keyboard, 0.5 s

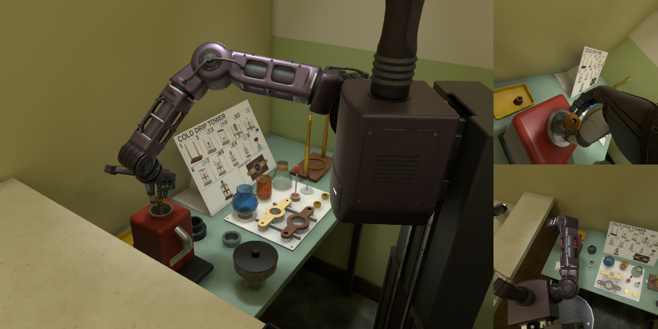R -232 611 882, 0 100 0, 24 0 97, 30, tips 12 18 104, 21 60 106, 6 60 105, -8 36 48, -19 35 44. Base. Camera 860, 0 50 87, 100 0 0

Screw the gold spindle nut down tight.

> d1 f1 w1 q56 thumb 0 2 0 index -1 -1 0 middle 0 -1 0 ring 0 -2 5 little 1 0 5
